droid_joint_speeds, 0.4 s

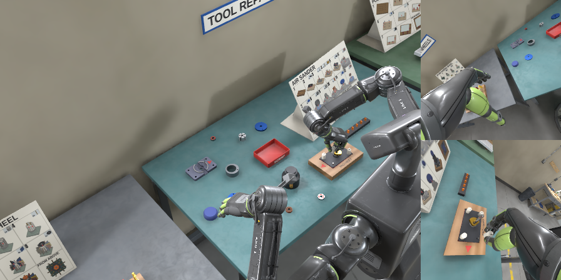R joints 106 43 -120 109 -84 106 1, 387 -285 987, 0 0 -100, -47 -88 0, 7, tips 15 35 125, 24 56 125, 6 58 126, -10 43 56, -22 42 51. L joints 103 88 -46 131 103 -105 44, 291 342 1248, 0 0 -100, -100 0 0, 96, tips 15 12 123, 21 -106 124, 4 -106 125, -13 -107 122, -28 -104 102. Torso joints 473. Base. Camera -218 854 2266, 55 -46 -69, -71 -70 -10

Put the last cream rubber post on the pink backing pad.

[-0.25, -0.03, -0.09, -0.04, -0.21, -0.20, 0.07, 1.00, 0.000, 0.000, 0.000, 0.000, 0.000, 0.000, 0.000, 0.000, 0.000, 0.000, 0.000, 0.000, 0.000, 0.000, 0.000, 0.00, 0.00, 0.00, 0.00, 0.00, 0.00, 0.00, 0.00, 0.000, 0.000, 0.000, 0.000, 0.000, 0.000, 0.000, 0.000, 0.000, 0.000, 0.000, 0.000, 0.000, 0.000, 0.000, 0.000, 0.000, 0.000, 0.000]
